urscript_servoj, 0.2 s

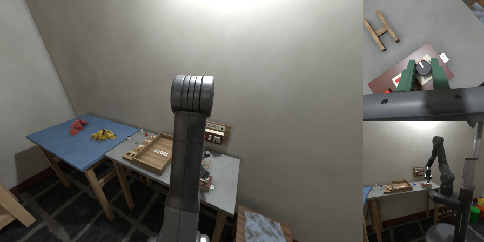R joints 16 31 112 114 -25 102, 431 -168 90, 29 -49 -82, -86 -52 0, 24. Torso joints 470. Base. Camera -78 -4 720, 88 -4 -47, -4 -100 0
servoj([0.2714, 0.5366, 1.9485, 1.9843, -0.4446, 1.7754])
rq_move(200)
set_torso([0.470])
set_base([0.000, 0.000, 0.0000])

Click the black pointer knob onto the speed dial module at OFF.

servoj([0.2669, 0.5452, 1.9545, 1.9453, -0.4372, 1.8241])
rq_move(228)
